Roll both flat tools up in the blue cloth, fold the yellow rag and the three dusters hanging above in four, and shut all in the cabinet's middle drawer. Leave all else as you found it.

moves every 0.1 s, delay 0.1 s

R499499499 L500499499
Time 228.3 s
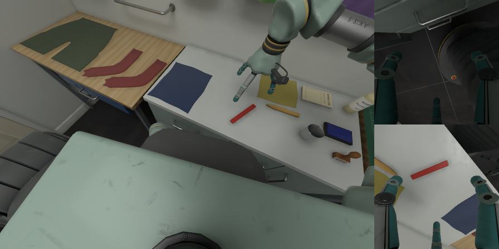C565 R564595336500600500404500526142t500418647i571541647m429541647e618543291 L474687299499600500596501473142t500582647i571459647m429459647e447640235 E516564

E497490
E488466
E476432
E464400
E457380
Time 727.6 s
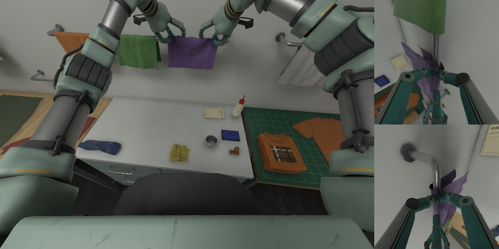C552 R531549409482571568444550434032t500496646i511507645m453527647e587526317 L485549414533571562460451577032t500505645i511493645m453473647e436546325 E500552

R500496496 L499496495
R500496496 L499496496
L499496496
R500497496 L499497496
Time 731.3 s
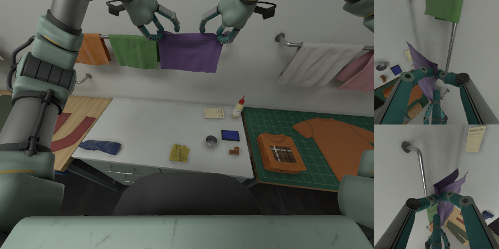C552 R525537373481570568444550433032t500496646i511507645m453527647e597516304 L476537378533570563459450576032t500505645i511493645m453473647e411544317 E500552

R498503481 L498503481
R499503486 L499502486
L499501491
hold
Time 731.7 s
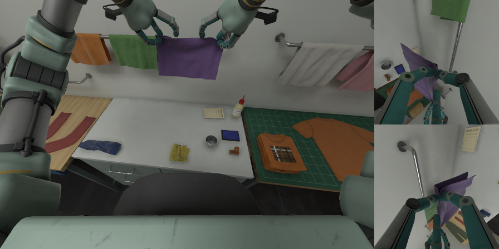C552 R524538368481570568444550433032t500496646i511507645m453527647e599515304 L476538373532571563459450577032t500505645i511493645m453473647e408543316 E500552

hold
hold
hold
hold
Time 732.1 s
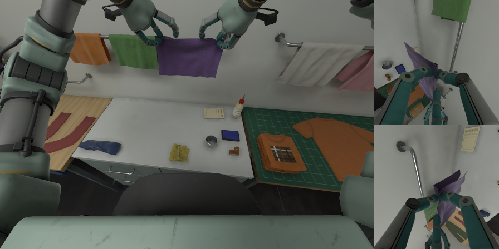C552 R524538368481571568444550433032t500496646i511507645m453527647e599515304 L476538373532571563459451577032t500505645i511493645m453473647e408543316 E500552

hold
L500498499
hold
hold
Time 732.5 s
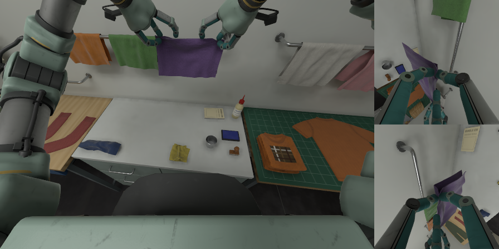C552 R524538368481571568444550433032t500496646i511507645m453527647e599515304 L476538373532571563459451577032t500505645i511493645m453473647e408543316 E500552

hold
hold
hold
hold
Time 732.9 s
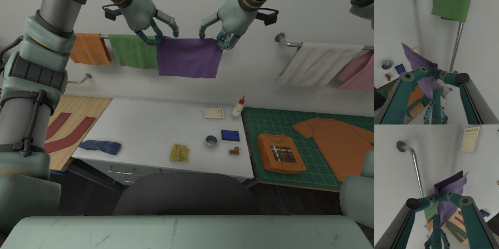C552 R525538368481571568444550433032t500496646i511507645m453527647e599515304 L476538373532571563459451577032t500505645i511493645m453473647e408543316 E500552

hold
hold
hold
hold
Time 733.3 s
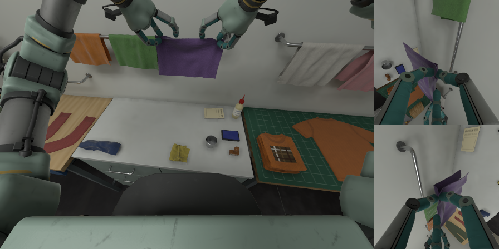C552 R524538368481571568444550433032t500496646i511507645m453527647e599515304 L476538373532571563459451577032t500505645i511493645m453473647e408543316 E500552

hold
hold
hold
hold
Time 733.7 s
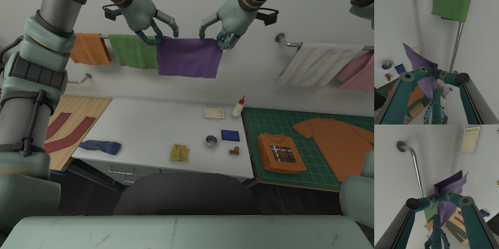C552 R524538368481571568444550433032t500496646i511507645m453527647e599515304 L476538373532571563459451577032t500505645i511493645m453473647e408543316 E500552

L500498498
hold
hold
hold
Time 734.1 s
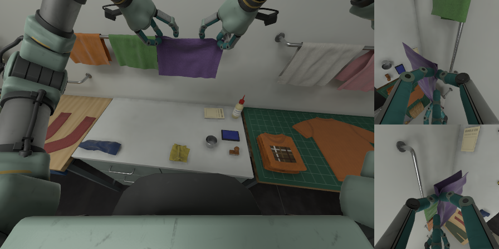C552 R524538368481571568444550433032t500496646i511507645m453527647e599515304 L476538373532571563459451577032t500505645i511493645m453473647e408543316 E500552

hold
B500501500
B500506499
R499498498 B501515497
B501526494
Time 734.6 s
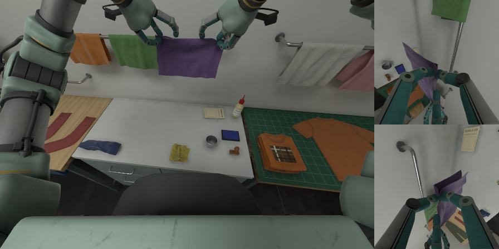C552 R524539368481571568444549433032t500496646i511507645m453527647e597515303 L476538373532571563460450577032t500505645i511493645m453473647e406543316 E500552

B502536492
B502545491
B503552490
B503558488
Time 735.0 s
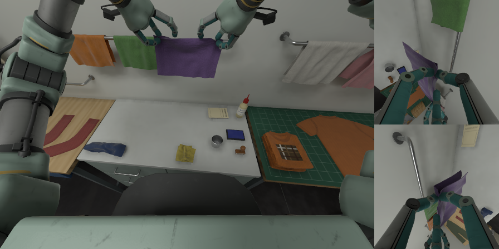C551 R518537371482571568444550434032t500496646i511507645m453527647e588514306 L470537377533571562460451577032t500505645i511493645m453473647e398542321 E500552

B504562487
B504565486
B504565486
B503564486
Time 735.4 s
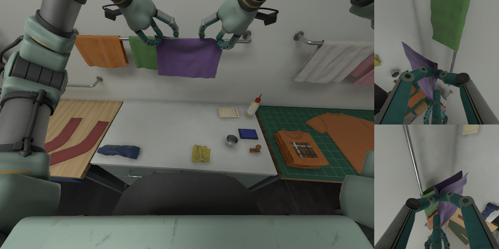C552 R522537369483571569443550435032t500496646i512507645m453527647e592514302 L474537375534571562461451578032t500505645i511493645m453473647e402542320 E500552

B503562487
B503558488
B503552490
B502544491
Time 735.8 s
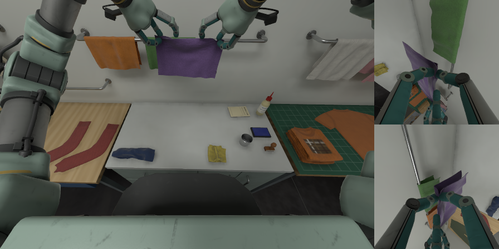C551 R524538368482571568444550434032t500496646i512507645m453527647e597515303 L475538373533571563460451577032t500505645i511493645m453473647e406543317 E500552

B502536493
B502526494
B501516497
hold
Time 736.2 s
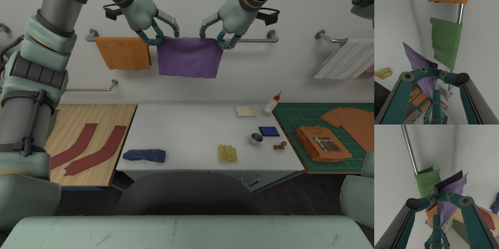C552 R527542368482571568444550434032t500496646i512507645m453527647e602520303 L479542374533571562460451577032t500505645i511493645m453473647e412547317 E500552

hold
hold
hold
hold
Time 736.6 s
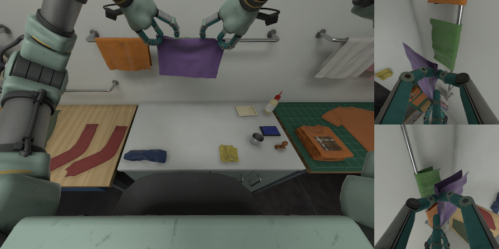C552 R529542368481571568444550433032t500496646i512507645m453527647e602520303 L480542373532571563460450577032t500505645i511493645m453473647e412547316 E500552

hold
hold
hold
hold
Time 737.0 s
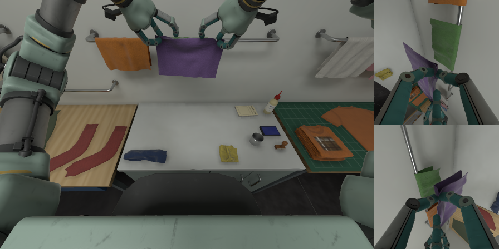C552 R527542368481571568444550433032t500496646i512507645m453527647e602520304 L479542373533571563459451577032t500505645i511493645m453473647e411547316 E500552

R502500498 L502500498
R501505498e499509502 L501505498e502509501
R500514498e499517502 L500514498e502517501
R499523499e499526502 L499523498e502526501
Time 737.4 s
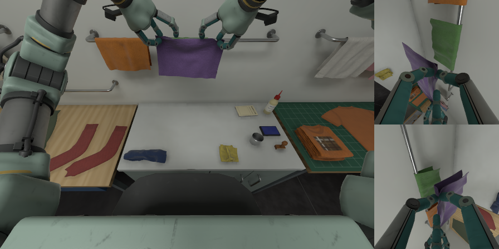C552 R528543368481571568444550433032t500496646i512507645m453527647e602521304 L479543373533571563460450577032t500505645i511493645m453473647e411549316 E500552

R499531499e499532502 L499531499e501533501
R500533499e499534502 L500533499e501536501
R500531499e499533502 L500531499e502534501
R501529498e499532502 L500529498e502533501
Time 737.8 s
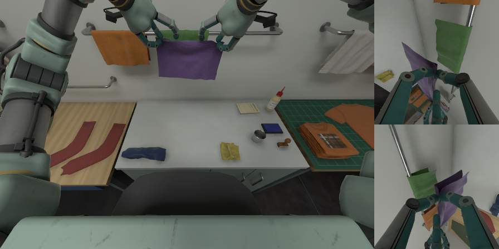C552 R526537367482571568444550434032t500496646i512507645m453527647e600514302 L477536373533571562460451577032t500505645i511493645m453473647e409542316 E500552

R500526498e499530502 L500526498e502530501
R500525498e499529502 L500525498e502529501
R500523498e498527501 L500523498e503527501
R500525499e498528501 L500524498e503529501
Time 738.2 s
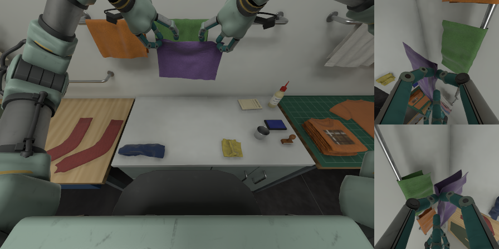C552 R529541370482571569443550434032t500496646i512507645m453527647e602518305 L480541376534571562461451578032t500505645i511493645m453473647e411546320 E500552

R500525499e498529501 L500525498e503529501
R500523499e497528501 L500523499e503528501
R500516499e497522501 L500516499e503521501
hold
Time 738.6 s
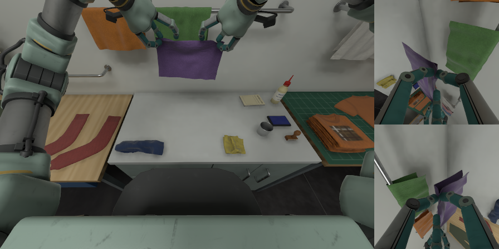C551 R524539372481571568445550433032t500496646i512507645m453527647e599517308 L475539377532571563459451577032t500505645i511493645m453473647e408545319 E500552

hold
hold
hold
hold
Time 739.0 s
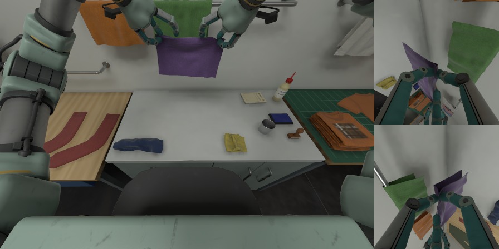C551 R526537369481571568444550433032t500496646i512507645m453527647e600514304 L477537374533571563459450577032t500505645i511493645m453473647e410542317 E500552

hold
hold
hold
R500499498
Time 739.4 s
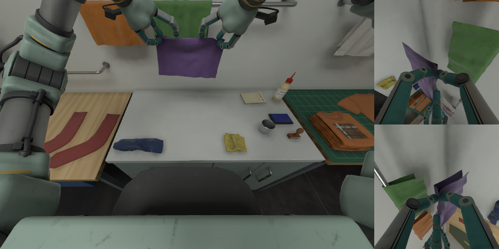C551 R526538369481571568444550433032t500496646i512507645m453527647e600515305 L477537374533571563459451577032t500505645i511493645m453473647e410542317 E500552

hold
hold
R500500499 L500500499
R500501500 L500501499
R500503501499499500500 L500504500499499500500
